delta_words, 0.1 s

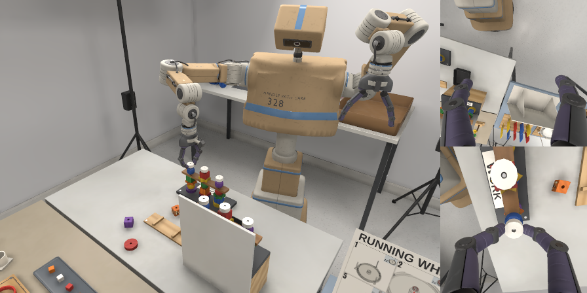R -114 678 1052, 1 100 0, -74 1 -68, 22, tips 0 -19 145, 0 19 146. L 471 392 880, -1 100 -3, 96 0 -28, 126, tips 0 75 146, 0 -74 147. Base. Camera 1630, 1 49 87, 100 -1 0

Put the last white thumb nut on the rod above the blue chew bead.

R left 1 up 1 ccw 2 close 14t500505498i500493498 L right 0 B500500500
